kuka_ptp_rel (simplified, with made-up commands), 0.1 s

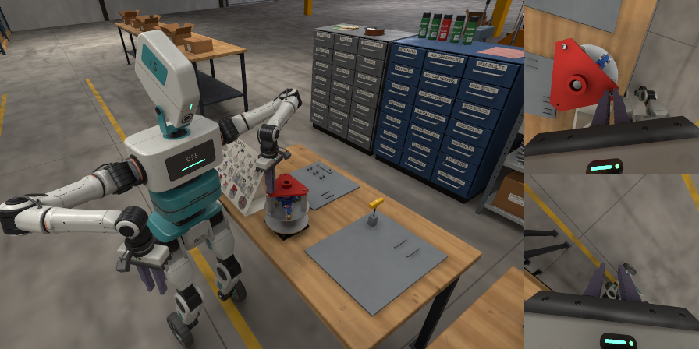R joints 129 66 -121 113 -75 89 -77, 399 -328 1028, 0 0 -100, -86 -50 0, 30. L joints 128 63 -115 135 -71 86 81, 306 241 1025, -1 0 -100, 22 -97 -1, 9. Torso joints 385. Base. Camera 1042 -475 1789, -61 56 -56, 70 72 -5

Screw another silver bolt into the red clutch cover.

L: PTP_REL {A1 -1.17, A2 0.34, A3 1.33, A4 0.25, A5 -0.43, A6 0.62, A7 -11.59}
L: GRIP(0.0)
